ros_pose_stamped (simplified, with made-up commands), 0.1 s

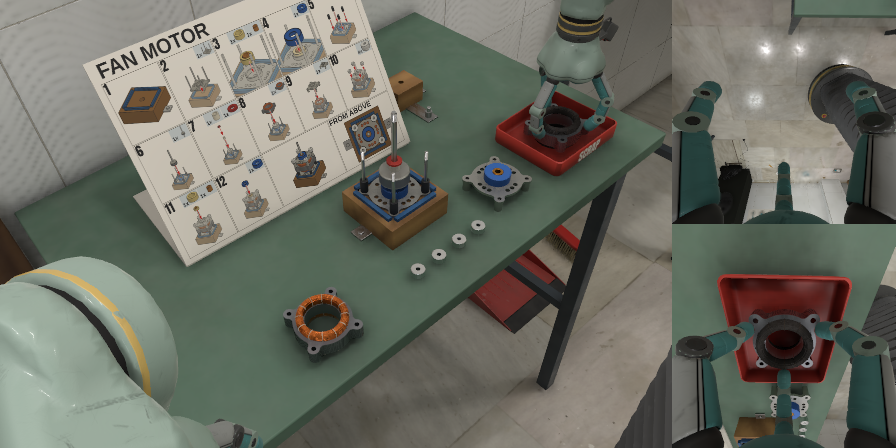R 374 -507 44, 0 0 -100, -51 86 0, 76, tips 0 -46 146, 41 24 146, -39 23 146. L 539 289 231, 0 0 -100, 0 -100 0, 142, tips 0 82 147, 71 -41 147, -71 -41 147. Base. Camera 377 362 676, 29 -63 -72, -93 -35 -7
right_pose: {position: {x: 0.3736, y: -0.5070, z: 0.0443}, orientation: {x: -0.265, y: 0.964, z: 0.001, w: 0.001}}
right_gripper: {position: 0.0764}
right_thumb: {thumb_x: 0.0000, thumb_y: -0.0461, thumb_z: 0.1464}
right_index: {index_x: 0.0409, index_y: 0.0239, index_z: 0.1464}
right_middle: {middle_x: -0.0391, middle_y: 0.0227, middle_z: 0.1460}
left_pose: {position: {x: 0.5391, y: 0.2889, z: 0.2315}, orientation: {x: -1.000, y: 0.000, z: 0.001, w: 0.000}}
left_gripper: {position: 0.1421}
left_thumb: {thumb_x: 0.0000, thumb_y: 0.0820, thumb_z: 0.1466}
left_index: {index_x: 0.0711, index_y: -0.0411, index_z: 0.1465}
left_middle: {middle_x: -0.0711, middle_y: -0.0410, middle_z: 0.1465}
base: {forward: 0.0000, left: 0.0000, turn_left: 0.000}

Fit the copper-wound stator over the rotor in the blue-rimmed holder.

right_pose: {position: {x: 0.3739, y: -0.5072, z: 0.0591}, orientation: {x: -0.265, y: 0.964, z: 0.001, w: 0.001}}
right_gripper: {position: 0.0759}
right_thumb: {thumb_x: 0.0000, thumb_y: -0.0467, thumb_z: 0.1464}
right_index: {index_x: 0.0403, index_y: 0.0236, index_z: 0.1466}
right_middle: {middle_x: -0.0395, middle_y: 0.0228, middle_z: 0.1461}
left_pose: {position: {x: 0.5393, y: 0.2890, z: 0.2314}, orientation: {x: -1.000, y: 0.000, z: 0.000, w: 0.000}}
base: {forward: 0.0001, left: 0.0002, turn_left: 0.000}
